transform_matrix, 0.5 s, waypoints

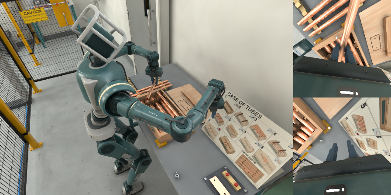R 492 -366 183, -1 0 -100, 89 -46 -1, 30. L 380 79 173, 1 1 -100, 73 -68 0, 18. Base. Camera -55 -860 941, 27 70 -66, 90 -42 -8
right matrix: 0.457 0.890 -0.014 0.492 0.890 -0.457 -0.003 -0.366 -0.009 -0.011 -1.000 0.183; gripper: 0.030
left matrix: 0.682 0.731 0.006 0.380 0.731 -0.682 0.013 0.079 0.014 -0.004 -1.000 0.173; gripper: 0.018
base: 0.000 0.000 0.000

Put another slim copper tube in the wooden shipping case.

right matrix: 0.457 0.890 -0.014 0.492 0.890 -0.457 -0.002 -0.365 -0.008 -0.011 -1.000 0.183
left matrix: 0.175 0.984 0.005 0.368 0.984 -0.175 0.005 -0.053 0.005 0.004 -1.000 0.161; gripper: 0.009
